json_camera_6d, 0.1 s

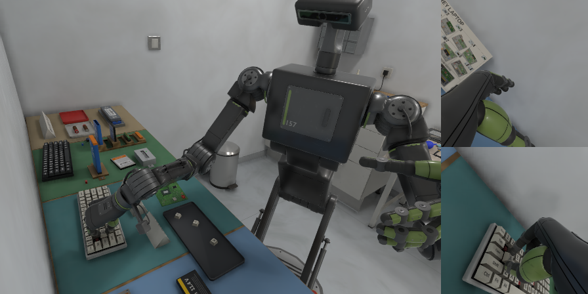R -333 240 754, -27 64 72, -89 11 -44, 2, tips 14 34 125, 16 59 126, 7 44 68, -10 41 60, -22 40 55. L 213 56 361, -97 -2 24, 21 -56 80, 96, tips 15 12 123, 21 -106 124, 4 -106 125, -13 -107 122, -28 -104 102. Base. Camera 633, 8 -88 -46
{"right": {"position": [-0.333, 0.240, 0.754], "rotation": [0.358, 0.764, -0.537, -0.893, 0.112, -0.435], "gripper": 0.002, "thumb": [0.014, 0.034, 0.125], "index": [0.016, 0.059, 0.126], "middle": [0.007, 0.044, 0.068], "ring": [-0.010, 0.041, 0.060], "little": [-0.022, 0.040, 0.055]}, "left": {"position": [0.213, 0.056, 0.361], "rotation": [-0.122, -0.826, -0.550, 0.209, -0.563, 0.800], "gripper": 0.096, "thumb": [0.015, 0.012, 0.123], "index": [0.021, -0.106, 0.124], "middle": [0.004, -0.106, 0.125], "ring": [-0.013, -0.107, 0.122], "little": [-0.028, -0.104, 0.102]}, "base": [0.000, 0.000, 0.000]}

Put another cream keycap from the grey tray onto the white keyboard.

{"right": {"position": [-0.334, 0.240, 0.755], "rotation": [0.358, 0.764, -0.537, -0.893, 0.112, -0.436], "gripper": 0.002, "thumb": [0.014, 0.033, 0.125], "index": [0.016, 0.059, 0.126], "middle": [0.007, 0.044, 0.068], "ring": [-0.010, 0.041, 0.059], "little": [-0.021, 0.040, 0.055]}, "left": {"position": [0.214, 0.056, 0.361], "rotation": [-0.125, -0.826, -0.550, 0.209, -0.564, 0.799], "gripper": 0.096, "thumb": [0.015, 0.012, 0.123], "index": [0.021, -0.106, 0.124], "middle": [0.004, -0.106, 0.125], "ring": [-0.013, -0.107, 0.122], "little": [-0.028, -0.104, 0.102]}, "base": [0.000, 0.000, 0.000]}
